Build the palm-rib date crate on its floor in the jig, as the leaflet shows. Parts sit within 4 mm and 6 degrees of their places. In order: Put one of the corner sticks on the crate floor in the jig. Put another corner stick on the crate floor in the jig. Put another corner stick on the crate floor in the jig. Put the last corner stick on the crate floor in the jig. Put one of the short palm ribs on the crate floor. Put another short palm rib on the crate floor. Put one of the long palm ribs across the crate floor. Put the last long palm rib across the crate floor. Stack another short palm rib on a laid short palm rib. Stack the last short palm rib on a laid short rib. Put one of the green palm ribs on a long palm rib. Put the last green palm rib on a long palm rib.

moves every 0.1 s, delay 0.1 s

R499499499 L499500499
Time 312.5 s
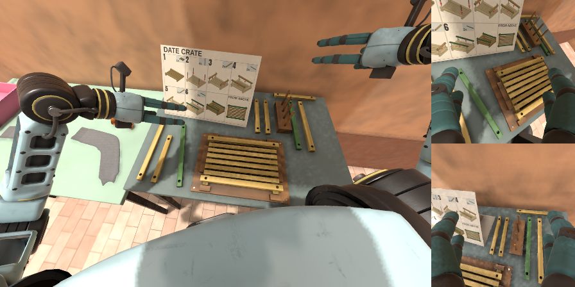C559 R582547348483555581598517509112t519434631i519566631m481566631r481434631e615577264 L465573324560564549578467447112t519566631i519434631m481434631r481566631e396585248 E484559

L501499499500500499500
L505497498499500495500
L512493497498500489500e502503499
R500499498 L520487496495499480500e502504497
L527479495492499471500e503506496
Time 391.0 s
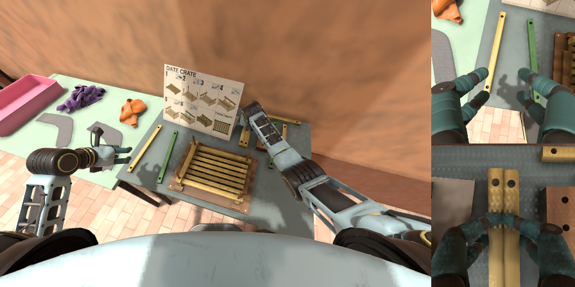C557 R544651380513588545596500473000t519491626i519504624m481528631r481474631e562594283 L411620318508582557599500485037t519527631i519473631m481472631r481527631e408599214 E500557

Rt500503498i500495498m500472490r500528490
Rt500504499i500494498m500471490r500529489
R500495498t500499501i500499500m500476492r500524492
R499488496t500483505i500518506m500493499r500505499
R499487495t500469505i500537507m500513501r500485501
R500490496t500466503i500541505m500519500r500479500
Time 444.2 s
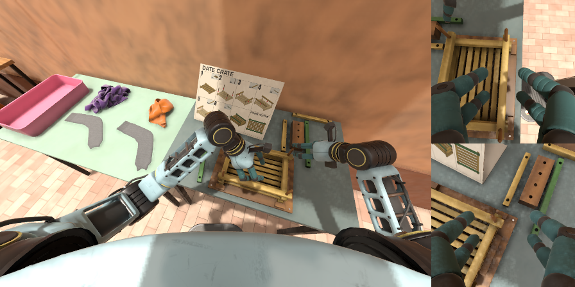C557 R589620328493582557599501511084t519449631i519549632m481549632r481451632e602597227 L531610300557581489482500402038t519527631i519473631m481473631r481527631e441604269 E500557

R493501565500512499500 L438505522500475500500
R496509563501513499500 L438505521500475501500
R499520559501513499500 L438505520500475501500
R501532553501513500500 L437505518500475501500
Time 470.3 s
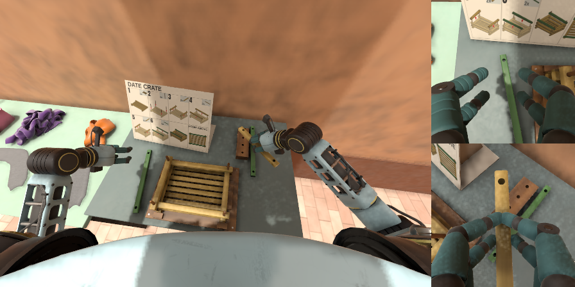C557 R542622334468581549583500555000t519494627i519504626m481516631r481485631e605595247 L411620319508582557599500486038t519527631i519473631m481473631r481527631e409599215 E500557

B491501492
B492502493
B493501494
B495501495
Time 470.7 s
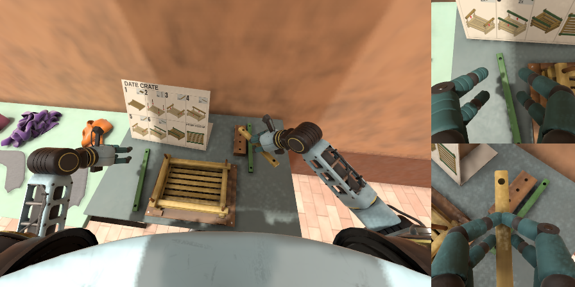C557 R542622334467581549583500555000t519494627i519504626m481516631r481485631e605595248 L411620319508582557599500486038t519527631i519473631m481473631r481527631e408599215 E500557

B496501496
hold
hold
B499500499
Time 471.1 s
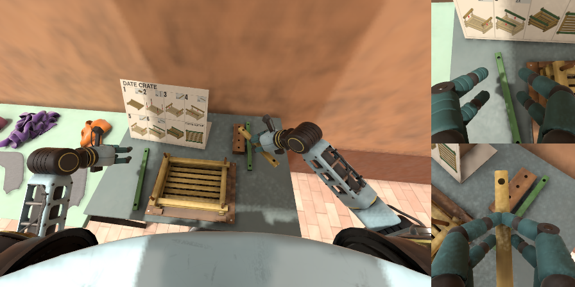C557 R542622334468581549583500555000t519494627i519504626m481516631r481485631e605595248 L411620319508582557599500486038t519527631i519473631m481473631r481527631e409599215 E500557

B497500498
B496500496
B495501495
B493501493
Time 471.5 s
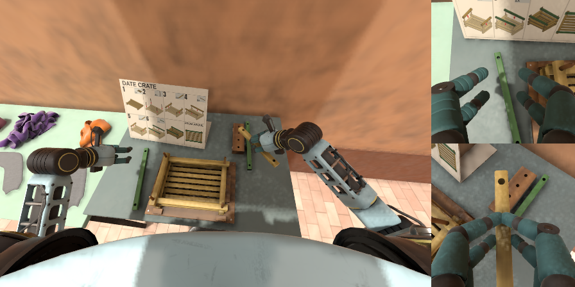C557 R542622334468581549583500555000t519494627i519504626m481516631r481485631e605595247 L411620319508582557599500486038t519527631i519473631m481473631r481527631e409599215 E500557

B492502492
B491502492
B490502491
B490501490
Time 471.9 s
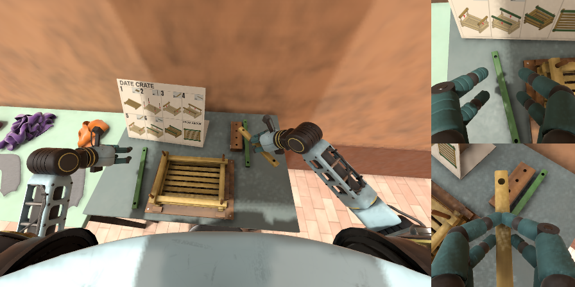C557 R542622334468581549583500555000t519494627i519504626m481516631r481485631e605595247 L411620319508582557599500486038t519527631i519473631m481473631r481527631e409599215 E500557

B490501490
B489502490
B489502490
B490502490
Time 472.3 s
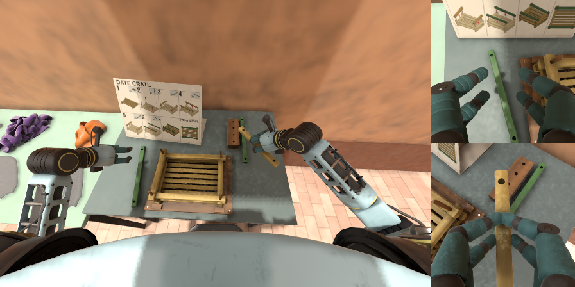C557 R542622334467581549583501555000t519494627i519504626m481516631r481485631e605595247 L411620319508582557599500486038t519527631i519473631m481473631r481527631e408599215 E500557

B491501491
B491501492
B492501493
B494502494
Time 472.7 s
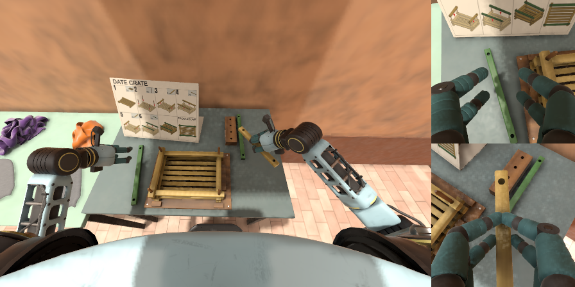C557 R542622334468581549583500555000t519494627i519504626m481516631r481485631e605595247 L411620319508582557599500486038t519527631i519473631m481473631r481527631e409599215 E500557

B495501495
hold
B498500499
hold
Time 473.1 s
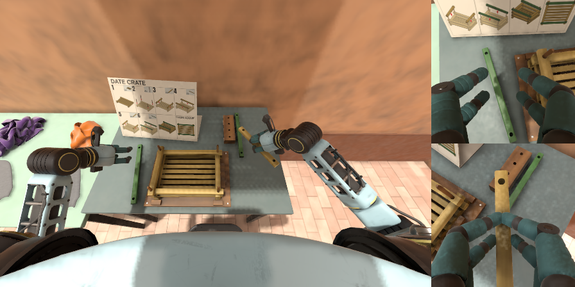C557 R543622334468581549583500555000t519494627i519504626m481516631r481485631e605595248 L411620319508582557599500486038t519527631i519473631m481473631r481527631e409599215 E500557

hold
hold
R487495493500505500500
R474491486500511500500
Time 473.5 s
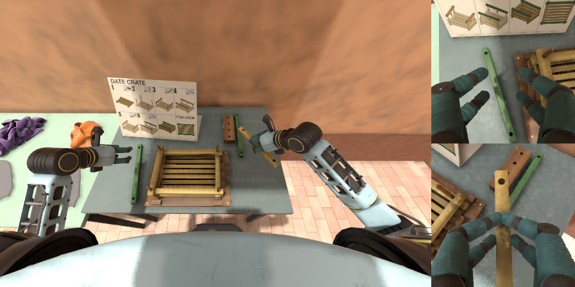C557 R542622334468581549584500555000t519494627i519504626m481516631r481485631e605595248 L411620319508582557599500486038t519527631i519473631m481473631r481527631e409599215 E500557

R458486479500518500500
R449483475500522500500
R442484473501524500500
R440489472501525500500
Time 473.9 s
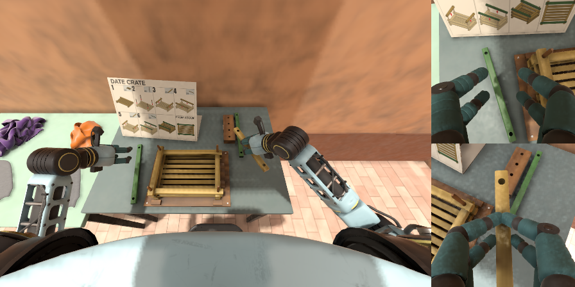C557 R530618328477581553592500538000t519494627i519504626m481516631r481485631e591603251 L411620319508582557599500486038t519527631i519473631m481473631r481527631e409599215 E500557

R440499472501525500500r500530483e434521510
R444508473500525500500e437516505
R453514476500521500500e447511500
R463515480501517501500e459507496
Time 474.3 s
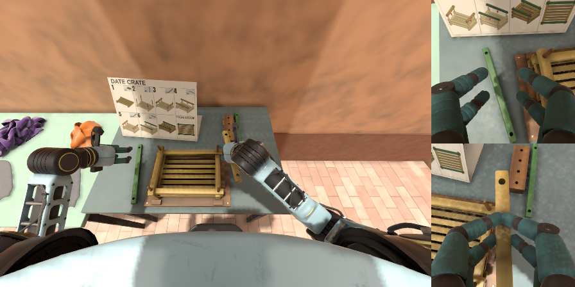C557 R511618320494581558599500511000t519494627i519504626m481516631r481485631e571609253 L412620319508582557599500486038t519527631i519473631m481473631r481527631e409599215 E500557

R478511487
R489506493500505501500
R498502497500502500500
hold
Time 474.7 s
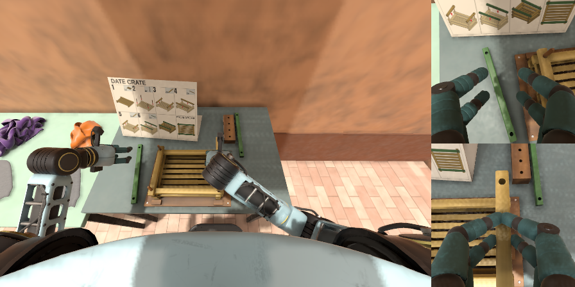C557 R504622316500581559600501499000t519494627i519504626m481516631r481485631e565610252 L412620319508582557599500486038t519527631i519473631m481473631r481527631e409599215 E500557

hold
R501499499
R501501499500499500500
R501506499500498500500
R502510499500497500500
